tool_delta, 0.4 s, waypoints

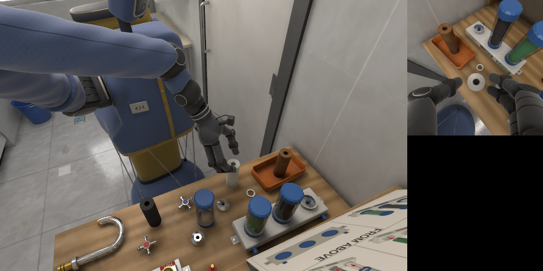R 67 569 450, 48 86 -19, -37 0 -93, 54, tips 0 -39 177, 15 38 178, -15 37 178. Base. Camera 1530, -3 71 70, 100 4 0

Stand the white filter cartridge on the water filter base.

R487500535500500500484t500508500i500492500m500490500 B500500500
